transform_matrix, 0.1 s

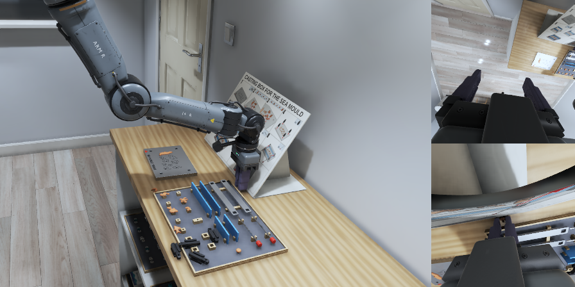R 530 -255 21, -2 -2 -100, -3 -100 2, 12. L 440 374 555, 0 0 -100, 0 -100 0, 94. Base. Camera -6 -1152 665, 39 81 -44, 91 -40 8
right matrix: 0.999 -0.033 -0.017 0.530 -0.033 -0.999 -0.016 -0.255 -0.016 0.017 -1.000 0.021; gripper: 0.012
left matrix: 1.000 0.000 0.000 0.440 0.000 -1.000 0.000 0.374 0.000 0.000 -1.000 0.555; gripper: 0.094
base: 0.000 0.000 0.000

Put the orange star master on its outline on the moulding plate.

right matrix: 0.999 -0.033 -0.017 0.529 -0.033 -0.999 -0.016 -0.254 -0.016 0.016 -1.000 0.036; gripper: 0.011
left matrix: 1.000 0.000 0.000 0.440 0.000 -1.000 0.000 0.374 0.000 0.000 -1.000 0.554
